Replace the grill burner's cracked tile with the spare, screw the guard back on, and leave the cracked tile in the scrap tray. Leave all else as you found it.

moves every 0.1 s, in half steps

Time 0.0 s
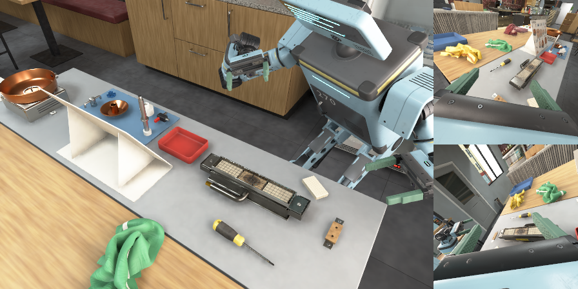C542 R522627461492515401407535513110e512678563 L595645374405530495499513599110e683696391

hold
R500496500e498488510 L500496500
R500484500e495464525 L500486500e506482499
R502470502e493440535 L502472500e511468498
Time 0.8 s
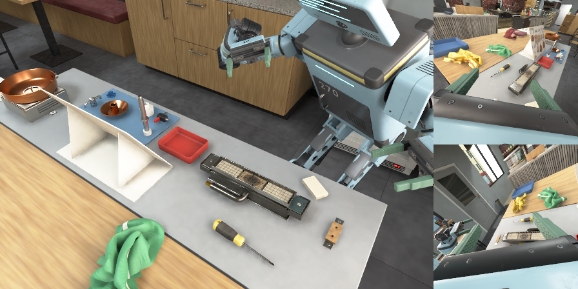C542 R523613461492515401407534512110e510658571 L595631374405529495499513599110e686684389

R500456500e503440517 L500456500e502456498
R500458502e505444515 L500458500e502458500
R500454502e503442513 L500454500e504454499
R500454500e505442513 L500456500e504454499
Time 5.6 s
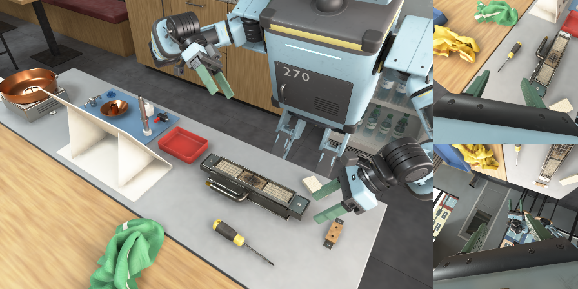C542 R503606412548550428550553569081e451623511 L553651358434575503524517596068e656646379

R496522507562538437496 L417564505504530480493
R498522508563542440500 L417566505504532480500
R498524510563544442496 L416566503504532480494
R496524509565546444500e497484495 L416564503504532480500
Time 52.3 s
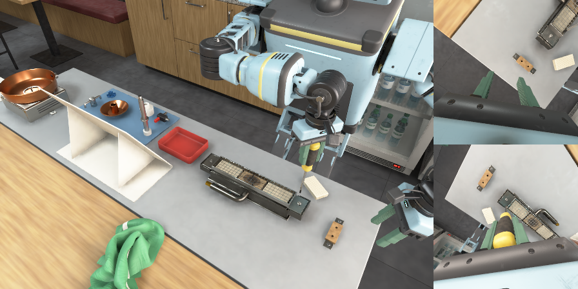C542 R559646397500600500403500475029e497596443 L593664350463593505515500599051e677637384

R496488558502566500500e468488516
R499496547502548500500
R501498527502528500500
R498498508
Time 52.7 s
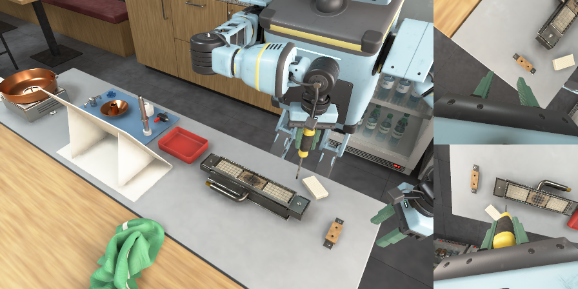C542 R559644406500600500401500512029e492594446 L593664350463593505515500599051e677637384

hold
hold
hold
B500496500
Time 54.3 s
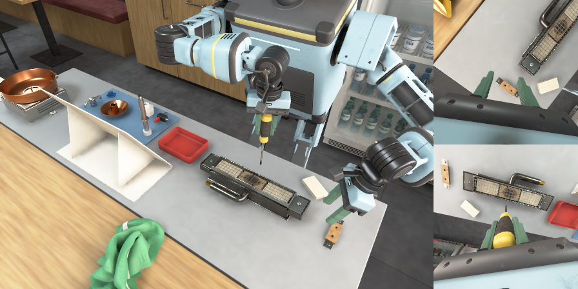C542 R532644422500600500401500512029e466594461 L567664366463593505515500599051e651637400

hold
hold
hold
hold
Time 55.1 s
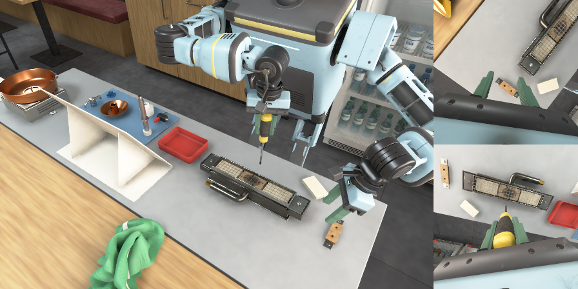C542 R533644422500600500401500515029e466594462 L568664366463593505515500599051e651637400

R480500508500568500500
R473500511500590500500
R469500510502600500500e476488516
R471500510502604502500
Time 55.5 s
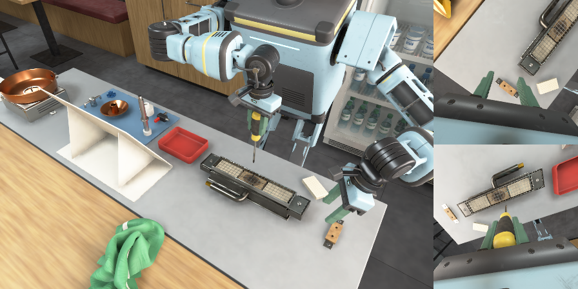C542 R526644424500600500433500574029e461593465 L568664366463593505515500599051e651637400

R473500511502606502500
R471502514500606500500
R469500514500606500500e471492521
R467500510502606500500e476488519
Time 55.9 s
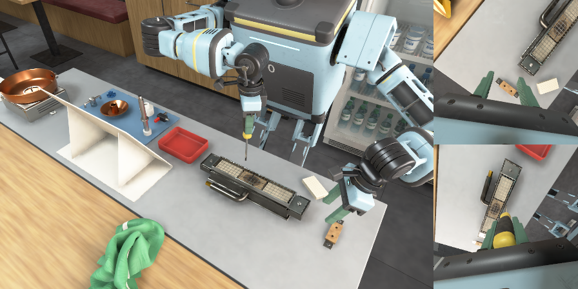C542 R520645427500600500505500600029e455592469 L568664366463593505515500599051e651637400

R469500510502608500500e475486521
R471500512500606500500e475486523
R468502516500606500500
R469500512502606500500
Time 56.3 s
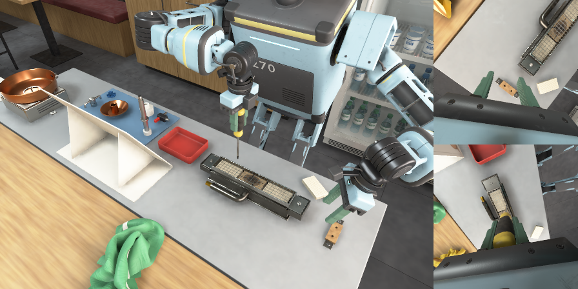C542 R513645430500600500575500566029e450589474 L568664366463593505515500599051e651637400

R471500510502608500500
R474500509502606502500e481484521
R469500510502606500500e481480525
R469500514500606500500
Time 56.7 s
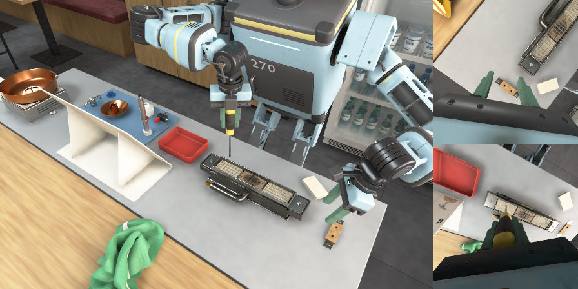C542 R507645432500600500600500493029e446586478 L568664366463593505515500599051e651637400

R469500514500606500500
R471502512502606500500
R471500510502606500500
R470500508502606500500e482482527
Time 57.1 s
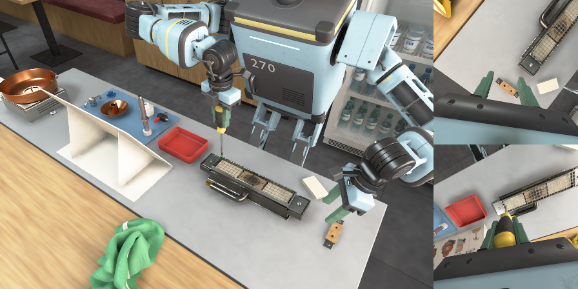C542 R501645435500600501566500425029e441585484 L568664366463593505515500599051e651637400

R469500512500606500500
R469500514500608500500
R471500510502602500500
R476500509502588500500
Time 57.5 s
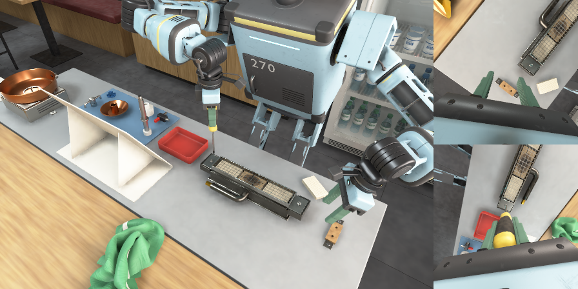C542 R494646437500600500495501400029e438582489 L568664366463593505515500599051e651637400

R480500508500570500500e492486519
R489500506500540500500
hold
hold
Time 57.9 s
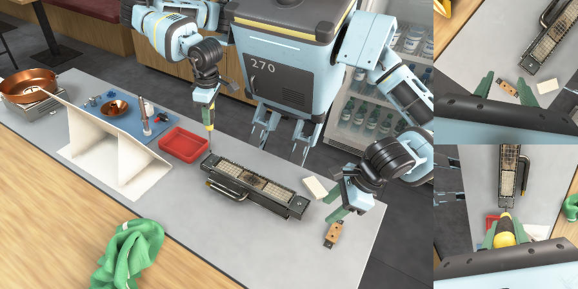C542 R492646438500600500471500404029e437580492 L568664366463593505515500599051e651637400

R500500498500500500500
R500502498
R500516500
R500530502
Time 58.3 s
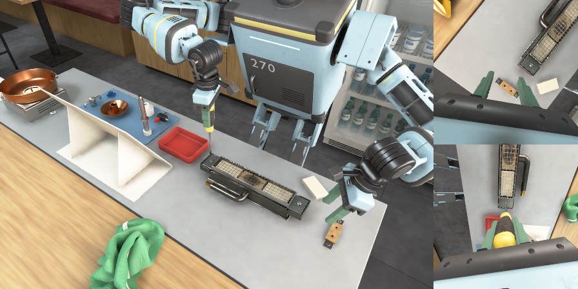C542 R492648438501600500470500404029e437581492 L568664366463593505515500599051e651637400

R500532502
R500526500
R500520500
R500514500
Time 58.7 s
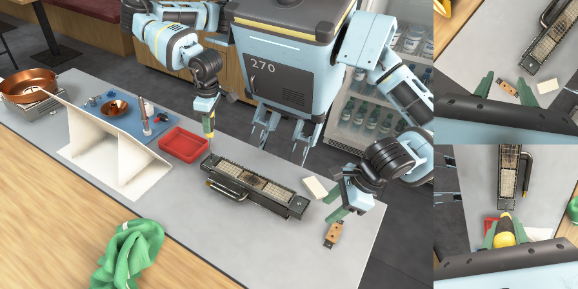C542 R492653438501600500471500404029e436584491 L568664366463593505515500599051e651637400

R500512500
R500510500
R500506500
hold
hold
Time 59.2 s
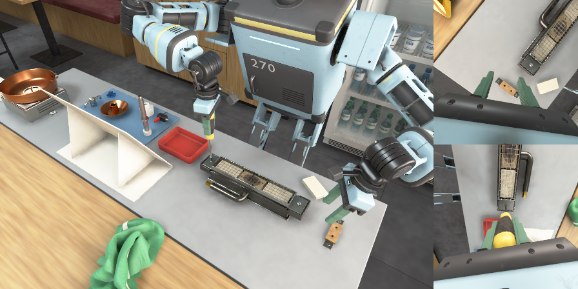C542 R492655438501600500471500404029e436586491 L568664366463593505515500599051e651637400

R500506502500452502500
R498508500500402502500e501508496
R498508500500382502500e501508496
R500508500500380502500e498512498
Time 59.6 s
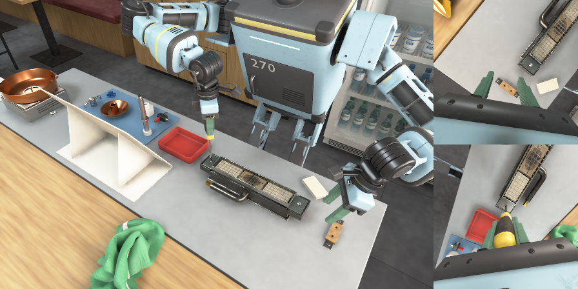C542 R492655438501600500526500403029e436586491 L568664366463593505515500599051e651637400

R500508500500378502500e496514499
R498508500500378500500e498514498
R498506500500380500500e498510500
R498506500500378500500
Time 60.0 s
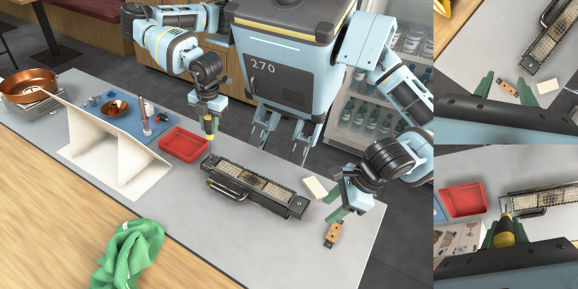C542 R492655437501600500591499460029e436589490 L568664366463593505515500599051e651637400

R498506500500378500500
R500506500500378500500e498508500
R501506504498380502500
R501506504498380502500
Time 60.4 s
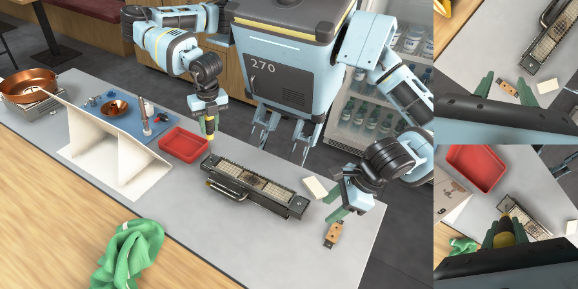C542 R492655437500600499589500546029e435591490 L568664366463593505515500599051e651637400

R498506502500380500500e500510498
R500506502502380500500
R500506500502380500500
R502506502502380502500e501506496
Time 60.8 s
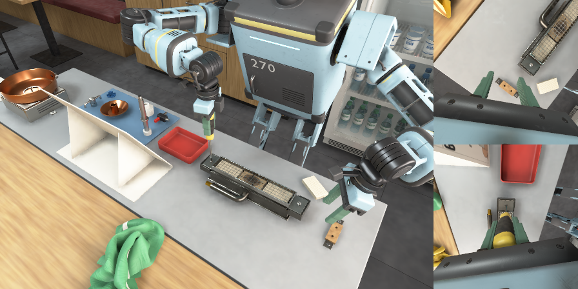C542 R492655437501600499520500598029e435593490 L568664366463593505515500599051e651637400

R501506504500380502500
R497506504500378500500e500506500
R498506502502378500500
R498506502502380500500
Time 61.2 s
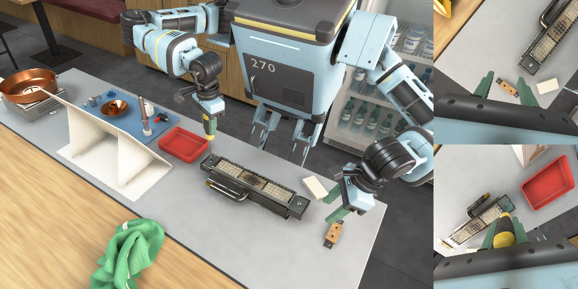C542 R492655437501600499437501578029e435594491 L568664366463593505515500599051e651637400

R499506506500380502500e500504498
R499506506500386502500
R499498504502428502500
R498492502504482501500
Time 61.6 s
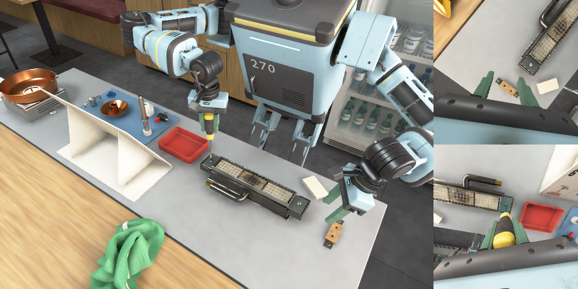C542 R493655438501600499401501515029e434595491 L568664366463593505515500599051e651637400

R498492502504544501500
R500494500502592502500e502488498
R502498498502614502500
R500498498502618500500e500488502
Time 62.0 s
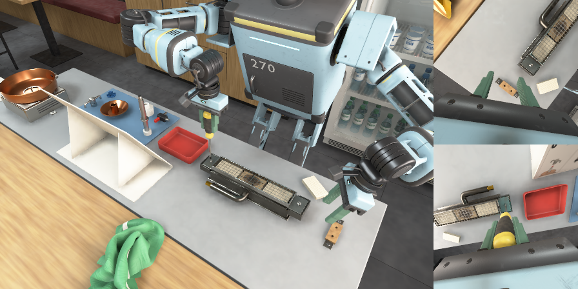C542 R492653438500600500423500564029e435593490 L568664366463593505515500599051e651637400

R500500498502620500500
R498498500500620500500
R500500502500618500500e502492500
R500500500502620500500
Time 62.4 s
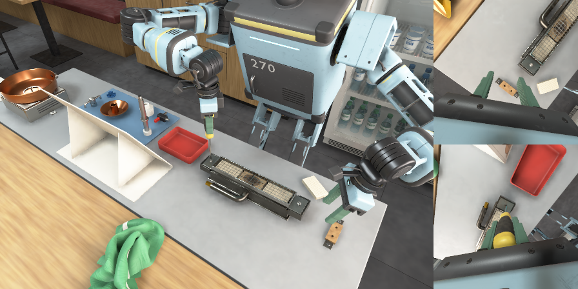C542 R492654438500600500501500600029e435591490 L568664366463593505515500599051e651637400

R500500500502620500500e505488497
R500500498502620500500
R500498500500620500500
R500500502500620500500e499488504
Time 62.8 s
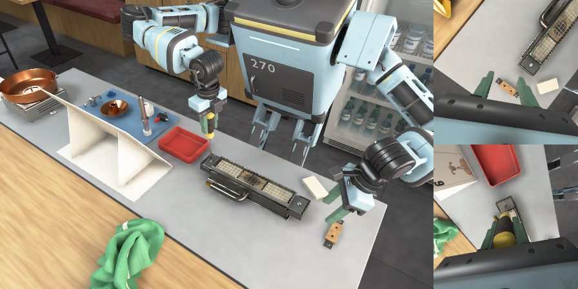C542 R492654437500600500579500562029e435590490 L568664366463593505515500599051e651637400

R500500500502620500500
R500500500502620500500
R500500498502620500500e502488500
R500500502500620500500
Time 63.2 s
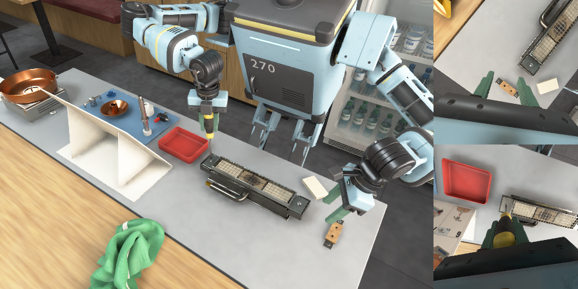C542 R492654438500600501598500478029e436587490 L568664366463593505515500599051e651637400

R500498502500620500500
R500500500502620500500e502488500
R500498498502620500500
R500498500500620500500e504484501
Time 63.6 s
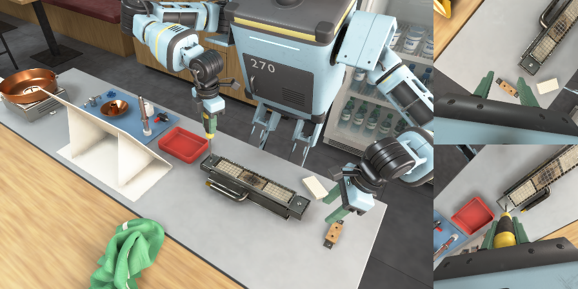C542 R492654438500600501544500410029e437585490 L568664366463593505515500599051e651637400

R500500502500620500500
R500500502500610500500
R502508500500570500500
R500514500500518500500e503500496
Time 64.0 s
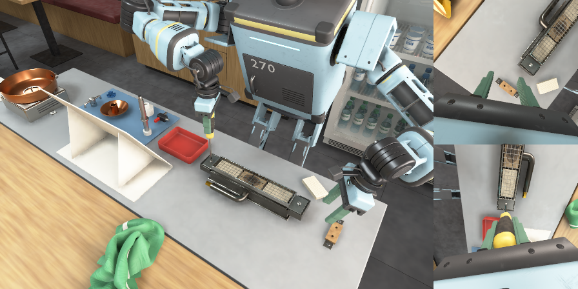C542 R492654438500600500473500404029e437583490 L568664366463593505515500599051e651637400

R500512500500456500500e500504498
R498504500500406500500e498510500
R498506500500384500500
R498506500500380500500
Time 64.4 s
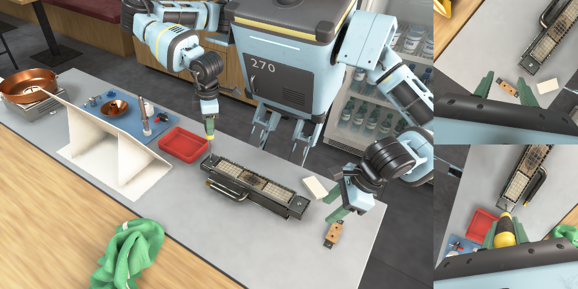C542 R492655438500600500526500403029e437584490 L568664366463593505515500599051e651637400

R500506500500378500500e498512498
R500506500500376500500
R500506500500376500500
R500506502500378500500e496512501
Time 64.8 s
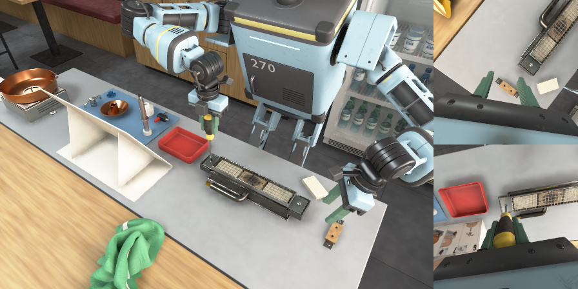C542 R492655437500600500591500459029e436587490 L568664366463593505515500599051e651637400

R500506502500378500500
R500506502500378500500e498510500
R499506504500378500500
R499506504500378500500e498510502
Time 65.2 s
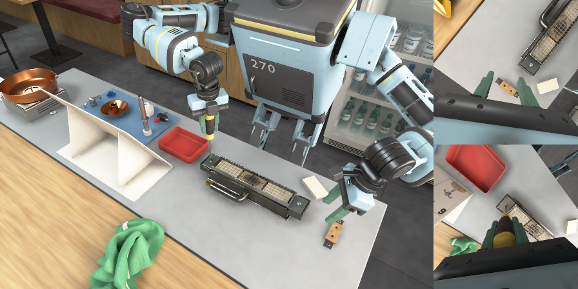C542 R492655437500600499589500545029e435589491 L568664366463593505515500599051e651637400

R500506502502378500500
R502506502502378502500
R502506502502378502500e498510498
R498506502502378500500
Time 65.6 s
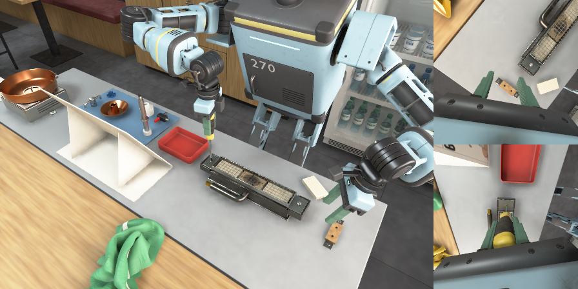C542 R493655437500600499521501598029e435591490 L568664366463593505515500599051e651637400

R498506502502378500500e500506498
R499506504500378502500
R499506504500378502500
R497506504500380502500e500508498
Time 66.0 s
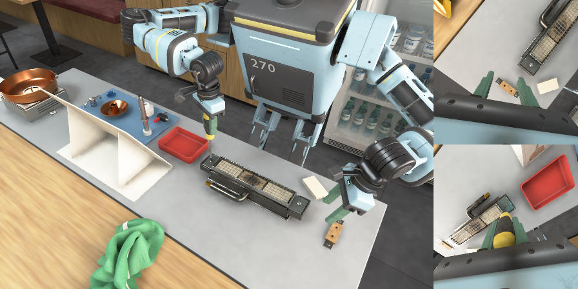C542 R493655437501600499437501578029e435593490 L568664366463593505515500599051e651637400

R496506501502378500500
R500506502502386502500e498506500
R497506504500428502500
R500506502502472502500
